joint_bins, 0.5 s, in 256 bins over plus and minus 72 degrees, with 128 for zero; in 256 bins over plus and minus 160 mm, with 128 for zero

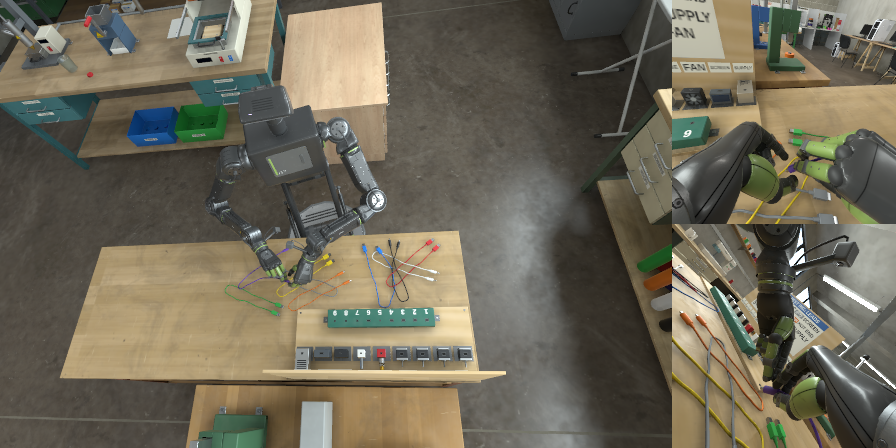R joints -3 38 -20 126 3 -31 17, 474 -170 91, 67 9 -74, 63 45 63, 1, tips 14 37 124, 24 54 126, 6 53 125, -10 42 57, -22 42 51. L joints 54 14 -69 92 44 -51 74, 487 -139 91, -20 -63 -75, -97 22 7, 13, tips 16 -27 125, 16 -67 126, 7 -43 73, -10 -40 66, -21 -39 59. Torso joints 465. Base. Camera 1019 145 1492, -46 -3 -89, 23 96 -15

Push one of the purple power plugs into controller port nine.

158 112 110 126 124 90 117 0 128 129 127 128 127 127 128 127 128 128 129 127 128 128 128 130 155 134 153 131 126 126 34 128 128 128 128 128 128 128 128 129 128 128 128 128 128 128 128 128 128 128
